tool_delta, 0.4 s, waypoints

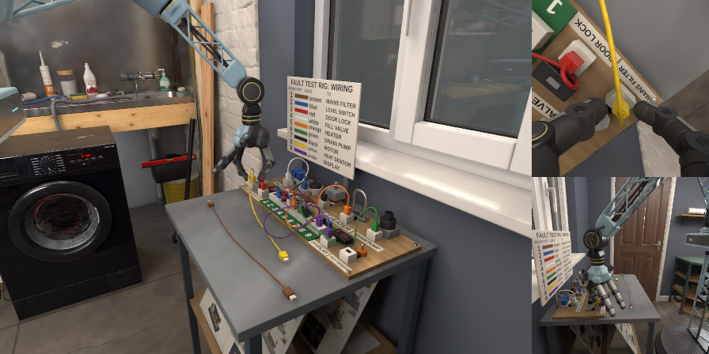R -50 386 1015, 0 100 -1, -96 0 30, 27, tips 0 -26 176, 30 125 157, 0 24 178, -30 125 157. Base. Camera 447, -1 36 93, 100 2 0

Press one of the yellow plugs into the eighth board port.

R500500500500500414499t500501500i500499500m500500500r500500500 B500500501
